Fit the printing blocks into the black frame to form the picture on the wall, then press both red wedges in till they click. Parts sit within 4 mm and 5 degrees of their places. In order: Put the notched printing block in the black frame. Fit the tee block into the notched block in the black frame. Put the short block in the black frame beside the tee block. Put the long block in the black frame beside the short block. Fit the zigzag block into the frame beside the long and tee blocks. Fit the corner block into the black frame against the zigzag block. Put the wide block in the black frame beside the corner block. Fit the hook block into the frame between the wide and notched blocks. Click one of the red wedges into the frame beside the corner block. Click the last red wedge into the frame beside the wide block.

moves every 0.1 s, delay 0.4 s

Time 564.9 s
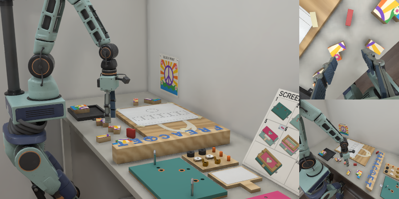C514 R456626673500600500475500403069e408485688

R497509494499512500500
hold
hold
hold
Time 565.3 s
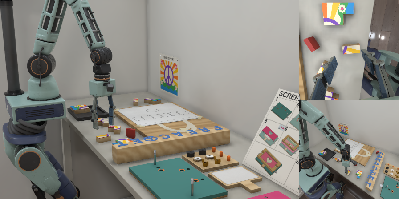C514 R451629656500600501423501437069e413486684

R501506501
R501513502500501500500
R501516502
R500516501
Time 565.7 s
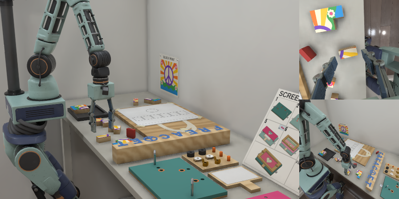C514 R451630655500600500418500442069e414486684

R500512500
R500508500
R500504500
hold
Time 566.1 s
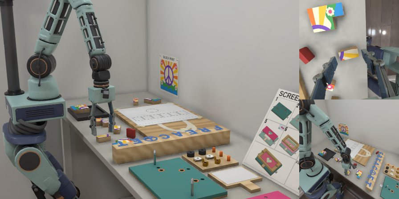C514 R451636655500600500418500443069e421489683

R500500500
R500500500500500500477
hold
hold
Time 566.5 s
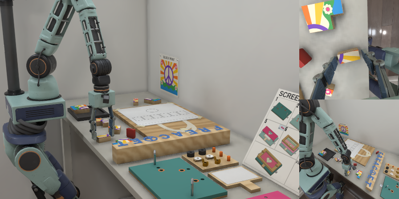C514 R451639655500600500418500443069e423490682

hold
hold
hold
hold
hold
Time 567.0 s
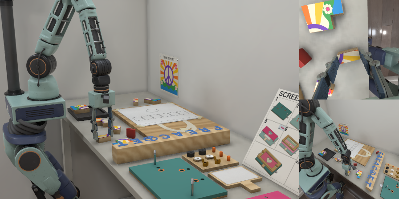C514 R451639655500600500418500443055e423490682

R500492500
R501483501500498500500
R504474509500491500500
R508471518500481501500
R511479531500468501500
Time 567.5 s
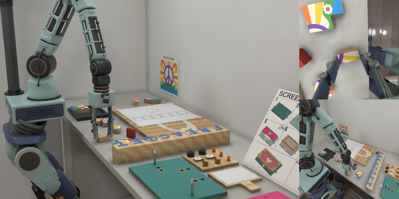C514 R451639655500600500418500443054e421490682

R513491541500458500500
R513497547500452500500
R509499549501452500500
R506500550501452500500
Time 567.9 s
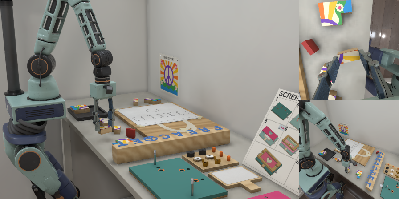C514 R453628661500600500432500427054e410485687

R502501549501452500500
R498500549501452500500
R495500549501453500500
R491500549501452501500
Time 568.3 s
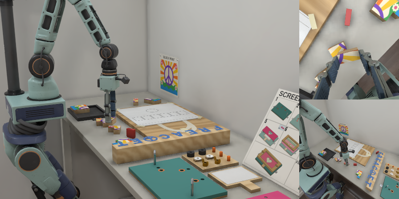C514 R458626682500600499497499400054e408485691

R488500548501452501500
R484500546501453501500
R481500545501453500500
R478500544501452500500
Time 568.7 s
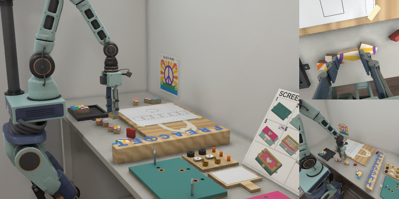C514 R456626701501600498558498418054e407484694

R475500542501453501500
R471500539501453501500
R469500538501452501500
R466500535501453501500
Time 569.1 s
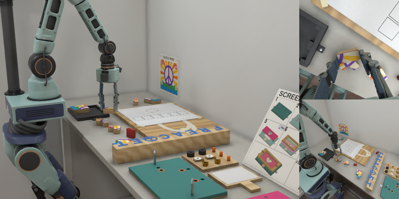C514 R449626722501600498598499478054e405484698

R466500535501452501500
R471500538501452501500
R479500542500453501500
R485501546500453501500
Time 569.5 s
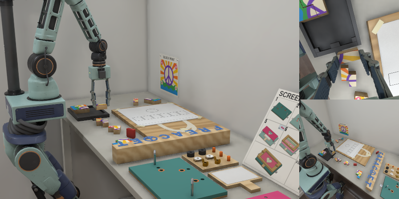C514 R437626739501600499587499549054e403484702

R488502547501453501500e517511523
R489503542501457501500
R491505536501464500500
R495508522501476500500
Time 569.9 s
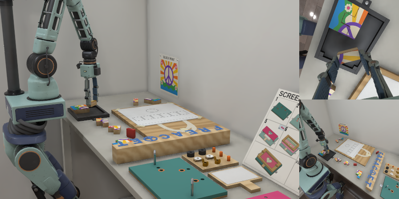C514 R424626756501600500532500595054e405486707

R497509510501487500500
R499506503501495500500
R500502501
hold
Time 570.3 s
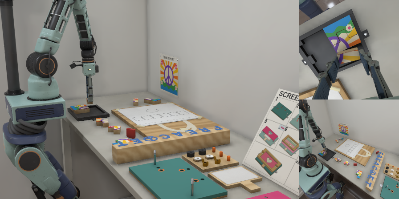C514 R419628774501600500468500595054e412491717

hold
hold
R500500500501500500500
R501501500501499499500
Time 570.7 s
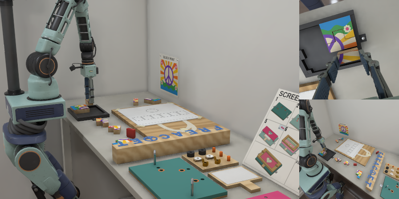C514 R418630777501600501457500590054e415493720

R501503500
R500505500
R500506499
R500504499
R499504500
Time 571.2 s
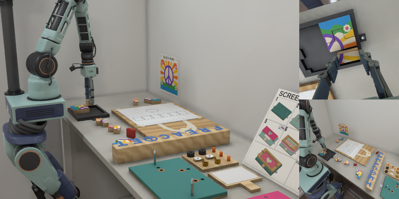C514 R418631777501600502456499590054e414493720

R499505500
R500505500
R500505500
R499505500
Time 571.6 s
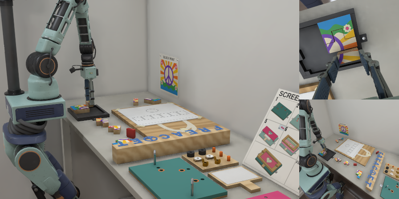C514 R418633777501600501456499590054e415494721

R499505501
R499505501
R500505500
hold
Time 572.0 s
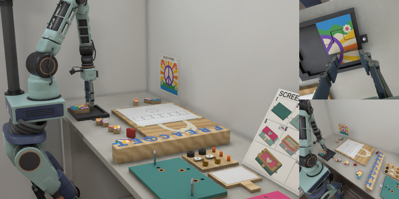C514 R418635777501600501456499590054e416495723

hold
hold
R499500500500500500510
R500500500500500500508
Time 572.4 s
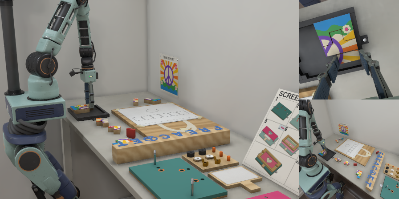C514 R418637777501600501456499590054e416496725

hold
hold
R500498500
R500492500
R503484502500501500535
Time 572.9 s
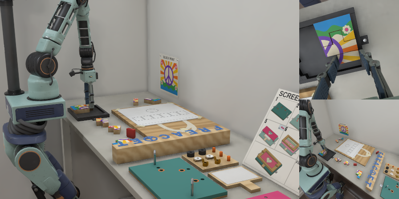C514 R417637777501600501456499590061e416496725

R513476507500503500500
R525475513500504501500
R539483520499507501500
R548493525499509500500
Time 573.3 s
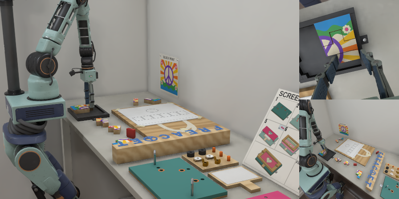C514 R417636777501600501456499590062e416496724

R552499527500509500500
R552500527500509500500
R553500527500510500500
R552501527500510500500
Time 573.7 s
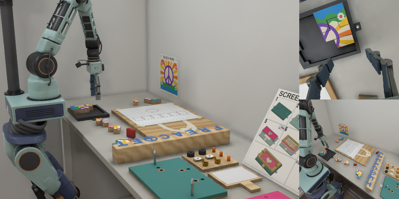C514 R428626783501600501463499593096e418495720

R552501527501509499500
R550503526501509499500
R544507524501509499500
R535511520501507499500
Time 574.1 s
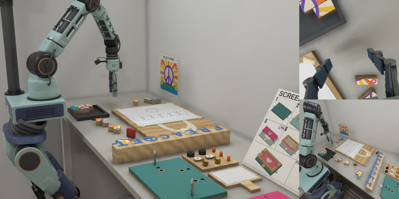C514 R451626795500600500476500597097e430505727

R522513512500505499500
R509511505
R502506502501501499500
hold
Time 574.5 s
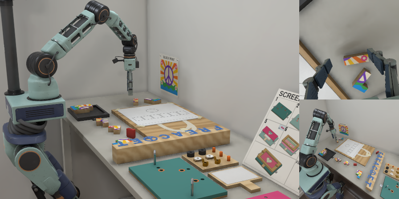C514 R474628808499600500491500600097e440523737

hold
hold
R501506501
R501512501
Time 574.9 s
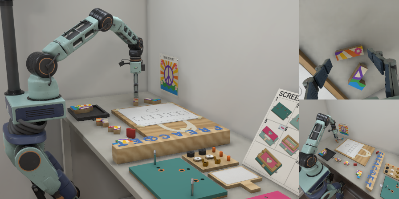C514 R478632810500600500495500600097e442526738

R501515501
R500514500
R500512500
R500508500
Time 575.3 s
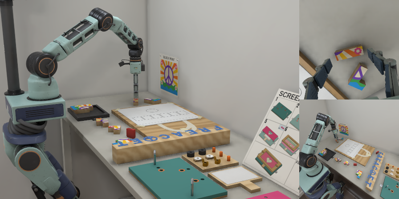C514 R478633810500600500495500600097e442528739

R500503500
hold
hold
R500500500500500500477
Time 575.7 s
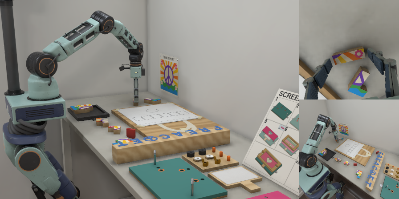C514 R478639810500600500495500600097e443530740

hold
hold
hold
hold
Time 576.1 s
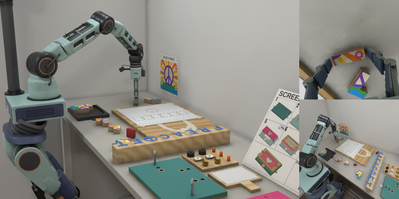C514 R478639810500600500495500600097e443530740

hold
hold
hold
R500493500
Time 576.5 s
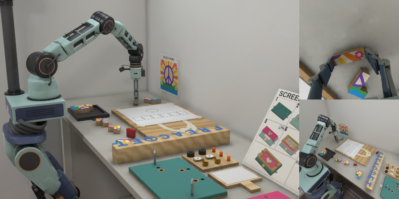C514 R478639810500600500495500600082e443530740

R499484499
R489473493500498500500
R477469486500495500500
R462478477500492500500
R450490470500490500500
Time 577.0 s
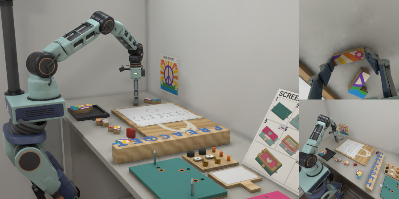C514 R478637810500600500495500600082e442528739

R446497467499489501500
R445499467499488501500e475469482
R446500466499488501500
R446500467499488501500
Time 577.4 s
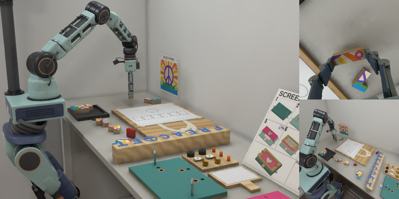C514 R466627802501600501486499599082e435511730

R450502470499489501500
R457505474499491501500
R472508483499494501500
R485510491500496501500
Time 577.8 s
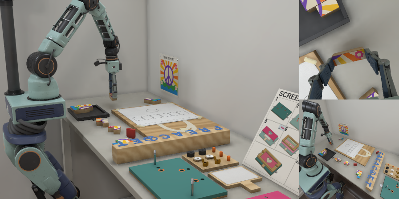C514 R442627787501600501469499595082e423498721

R495507498
R498503500
hold
R500500500
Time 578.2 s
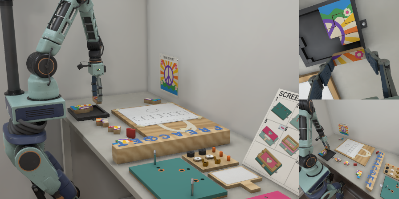C514 R426629777501600501458500591082e418495719

hold
hold
R500502500
R500504500
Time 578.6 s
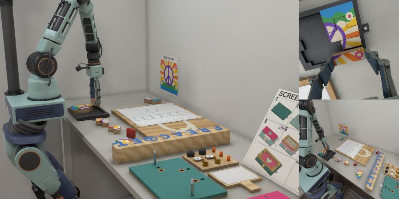C514 R426631777500600501457499590082e419495719

R500505500
R500505499
R500504499
R499504500
R499504500
R500505500
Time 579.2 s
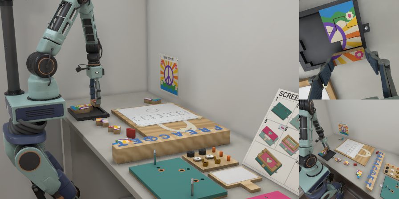C514 R426632777500600501457499590082e419496720

R501505500
R501505502
R501505502
R500505501
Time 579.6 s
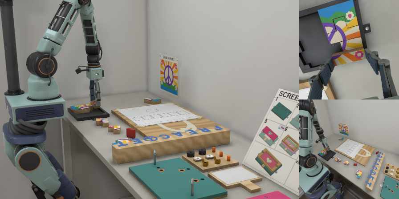C514 R425635777500600501457499590082e420497721

R500505501
hold
hold
R500500500500500500510
